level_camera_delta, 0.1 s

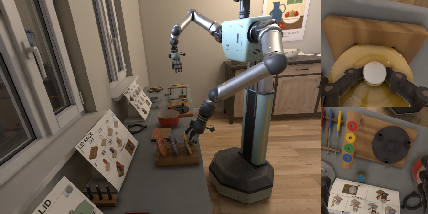R 106 309 1621, 0 100 0, 24 0 -97, 126, tips 0 -75 145, 23 74 147, 0 74 147, -23 74 147. L 110 593 884, -44 90 0, -1 -1 -100, 17, tips 0 21 145, 23 -86 142, 0 -14 146, -23 -78 145. Base. Camera 686, -4 37 93, 99 11 0

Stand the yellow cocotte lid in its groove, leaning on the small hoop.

R500500500 L500501500500500500504t500503500i500500500m500496500r500499499 B500500500
